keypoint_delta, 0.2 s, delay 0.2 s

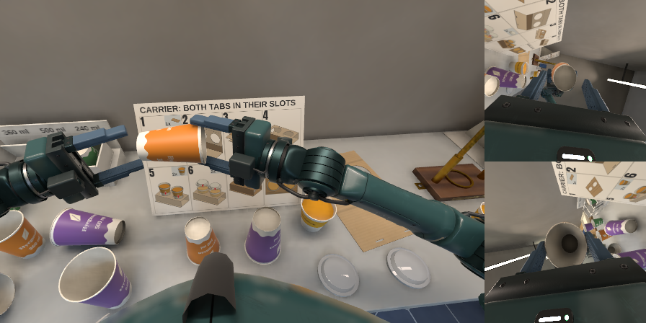R -73 267 310, -91 6 40, 0 99 -13, 74. L -199 269 289, 88 -2 47, -2 -100 -1, 69. Base. Head -6 46. Camera 558, 0 72 70, 100 0 0

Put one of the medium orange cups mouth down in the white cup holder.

R500500500500504500500495501 L532501502499504500499495500
